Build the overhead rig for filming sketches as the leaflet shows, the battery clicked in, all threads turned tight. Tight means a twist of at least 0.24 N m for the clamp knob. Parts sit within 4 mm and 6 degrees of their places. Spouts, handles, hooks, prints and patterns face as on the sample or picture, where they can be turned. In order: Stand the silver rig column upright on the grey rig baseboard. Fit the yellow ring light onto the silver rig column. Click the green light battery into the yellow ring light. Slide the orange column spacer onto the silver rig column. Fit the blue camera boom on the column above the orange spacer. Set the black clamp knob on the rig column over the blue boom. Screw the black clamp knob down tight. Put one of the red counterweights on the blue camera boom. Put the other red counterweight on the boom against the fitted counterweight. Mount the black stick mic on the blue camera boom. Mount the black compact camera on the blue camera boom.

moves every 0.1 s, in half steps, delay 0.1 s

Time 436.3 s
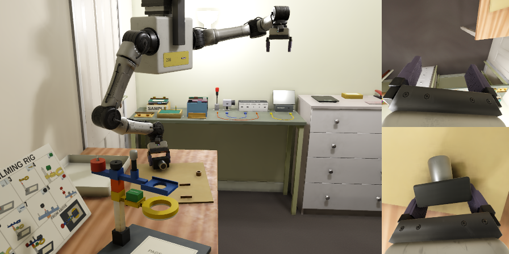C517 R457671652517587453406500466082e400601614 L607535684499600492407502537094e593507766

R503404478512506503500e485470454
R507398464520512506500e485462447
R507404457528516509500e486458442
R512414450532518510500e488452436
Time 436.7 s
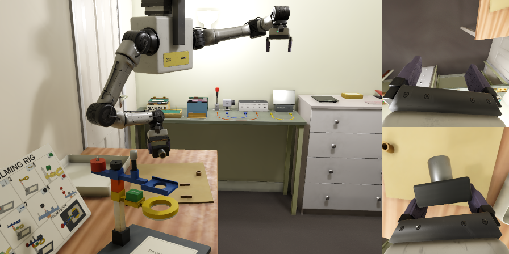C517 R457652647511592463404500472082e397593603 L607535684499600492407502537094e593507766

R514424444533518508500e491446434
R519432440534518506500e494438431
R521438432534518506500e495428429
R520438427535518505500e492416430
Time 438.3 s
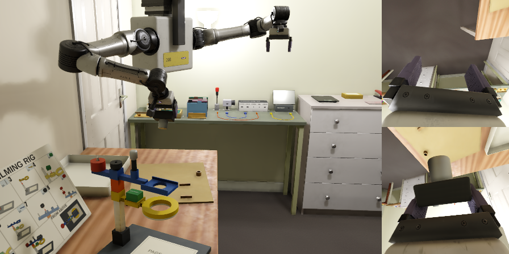C517 R470590591513581557403500523082e386530571 L607535684499600492407502537094e593507766

R520440417534520489500
R521444415534520489500
R523446412532518488500
R525452409529514488500
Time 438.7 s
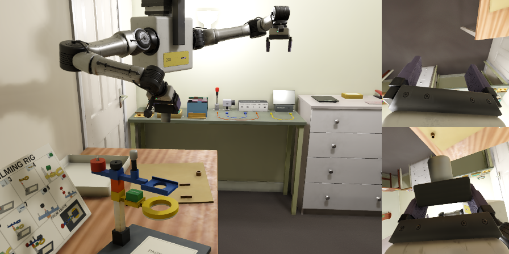C517 R475578573528564572407500536082e389534570 L607535684499600492407502537094e593507766

R524456407524512490500
R520470420516508494500
R515484438509506497500
R512496457
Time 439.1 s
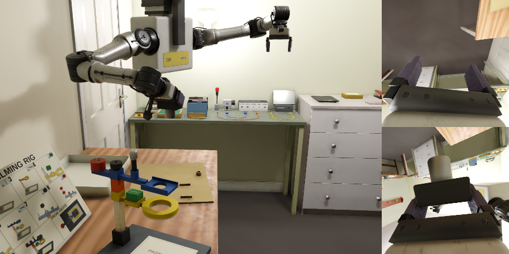C517 R479570556537550578410500543082e398544568 L607535684499600492407502537094e593507766

R507502471
hold
hold
R500500500
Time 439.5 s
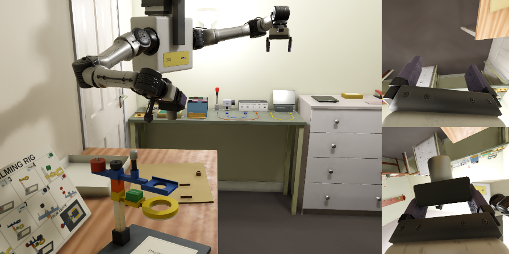C517 R481570551538549578410499544082e401546567 L607535684499600492407502537094e593507766

hold
B501499500
B503494500
B509486500
B516475500
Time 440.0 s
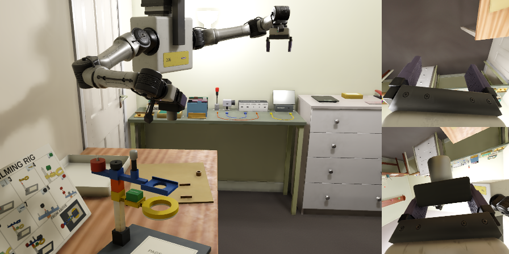C517 R480570548538549578410499544082e401546564 L606535681499600492407502537094e593507763

B522465500
B527457500
B531450500
B534445501
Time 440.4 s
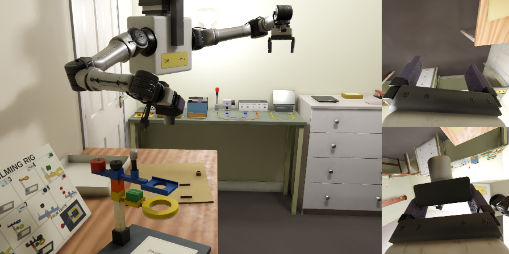C517 R479570528538549578410499544082e399546545 L605535662500600492407502537094e592507744

B537442501
B537442500
B535443500
B533447500
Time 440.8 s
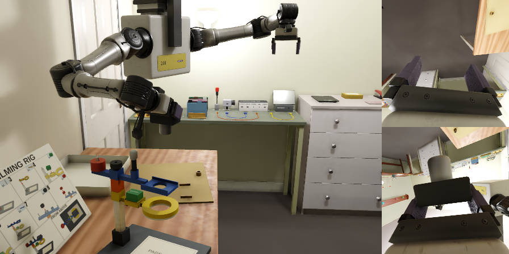C517 R477570500538550578410499544082e397546516 L603535633499600492407502537094e589507715

B530453500
B526460500
B520468500
B513478500
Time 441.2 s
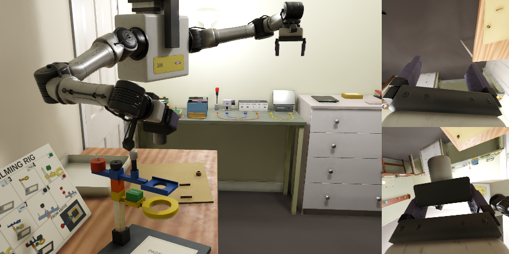C517 R476570479538550578410499544082e396546496 L602535613499600492407502537094e588507695

B507489500
hold
hold
hold
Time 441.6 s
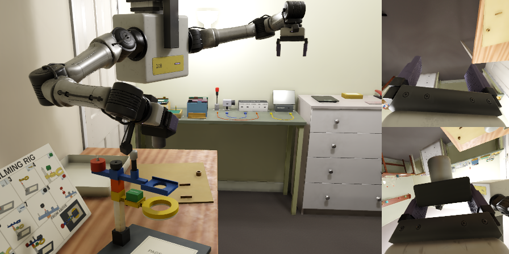C517 R476570476538550578410499544082e396546492 L601535610499600492407502537094e588507692

hold
hold
R500502500
R500520500
R500542500
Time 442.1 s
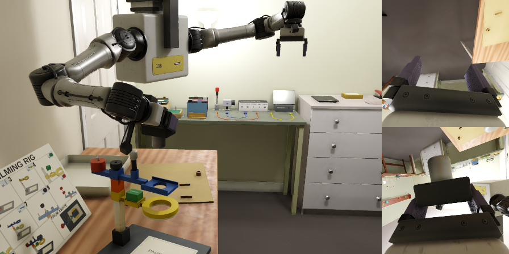C517 R476570476538550578410499544082e396546492 L601535610499600492407502537094e588507692

R500562500
R499570497
R499574497
R499572497
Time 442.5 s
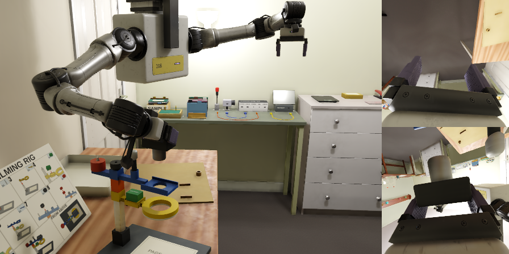C517 R476583476538549578410499544082e398552494 L601535610499600492407502537094e588507692

R500568500
R500560500
R500544500
R501530498
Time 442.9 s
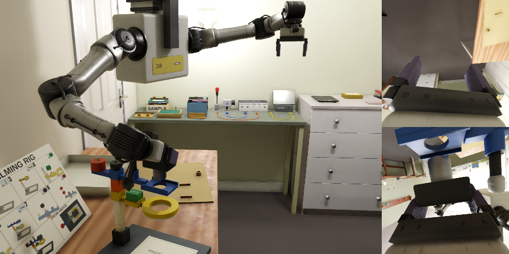C517 R476597476538549578410499544082e401558495 L601535610499600492407502537094e588507692

R500526500
R500530500
R497532501
R496532502
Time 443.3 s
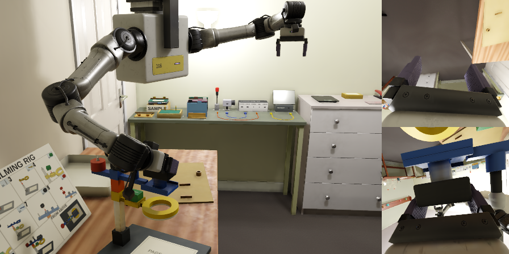C517 R476603476538549578410499544082e403561496 L601535610499600492407502537094e588507692

R491524503502500501500
R489516505
R491508503
hold
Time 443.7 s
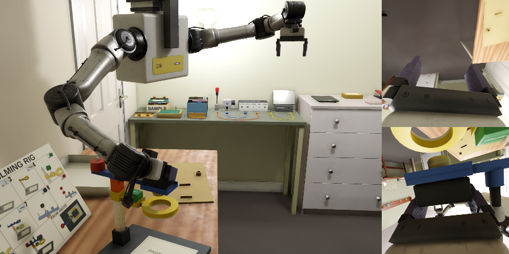C517 R474608476538549579410499544082e402562496 L602535610499600492407502537094e588507692

R500502500
R504504498
R508504496
R509504494
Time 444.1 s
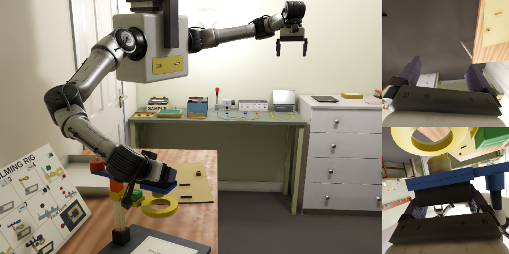C517 R475609476537549579410498544082e404563496 L601535610499600492407502537094e588507692

R507502497
hold
hold
hold
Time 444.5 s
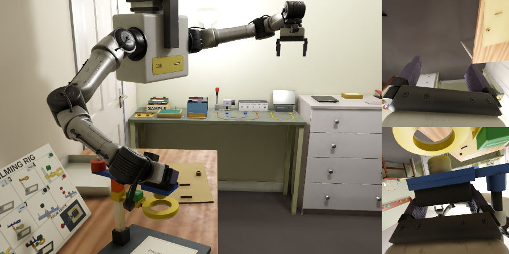C517 R476609476537549579410499544082e405563496 L601535610499600492407502537094e588507692

hold
hold
R499498502
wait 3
R500500500500500500512
hold
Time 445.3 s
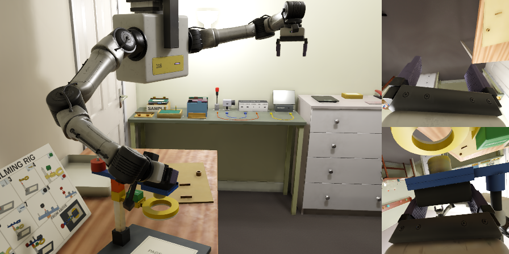C517 R476609476537549579410498544082e404563496 L601535610499600492407502537094e588507692

hold
hold
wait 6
R499498497
R495492487
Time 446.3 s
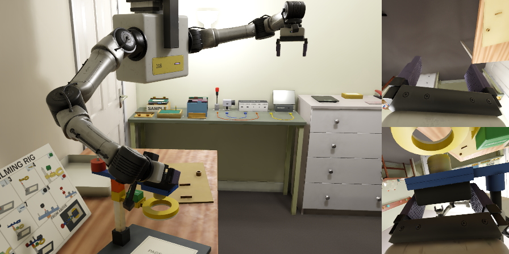C517 R476609476537549579410498544094e404563496 L601535610499600492407502537094e588507692

R488482475
R484468467
R485454468
R492436480
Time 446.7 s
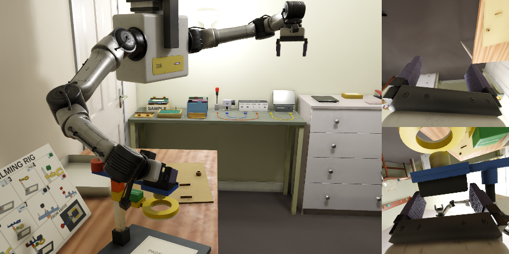C517 R473604471537549579410499544094e405560495 L601535610499600492407502537094e588507692

R496424492
R498418499
R500418500
R500418500e482460490
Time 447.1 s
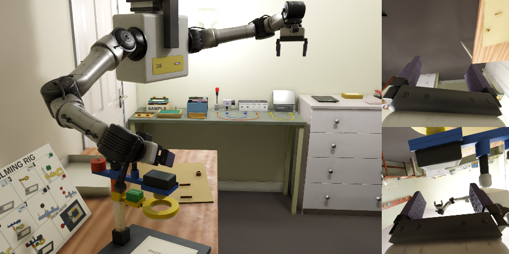C517 R472589469537549578410499544094e401553493 L601535610499600492407502537094e588507692

R500422500
R500436500
R500454500
R500476500
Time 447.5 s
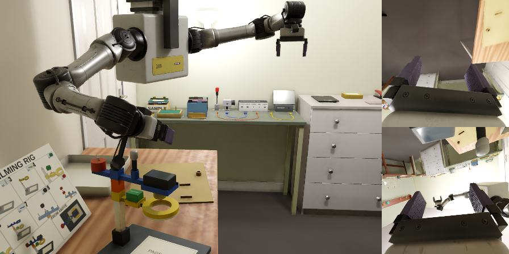C517 R472574469537549579410499544094e399547492 L601535610499600492407502537094e588507692

hold
hold
hold
hold
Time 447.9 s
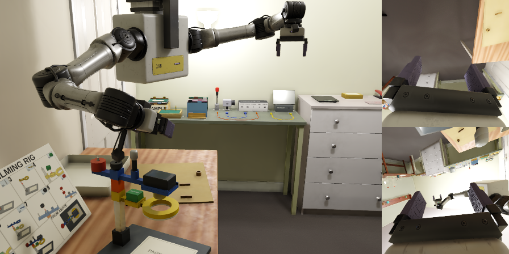C517 R472572469537549579410498544094e398547492 L601535610499600492407502537094e588507692

hold
hold
hold
hold
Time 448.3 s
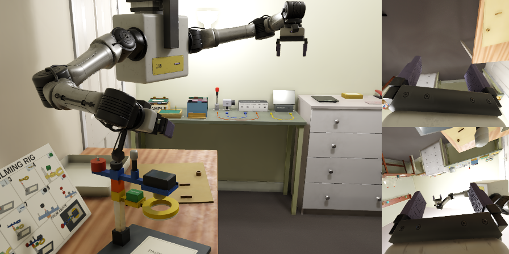C517 R472572469537549579410498544094e398547492 L601535610499600492407502537094e588507692

hold
hold
hold
hold
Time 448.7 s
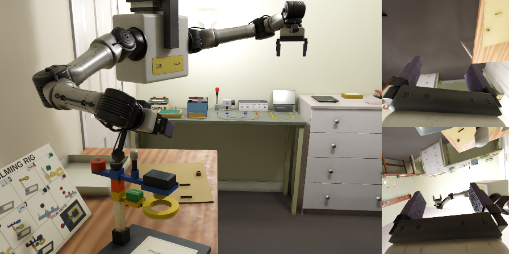C517 R472572469537549579410498544094e398547492 L601535610499600492407502537094e588507692

done
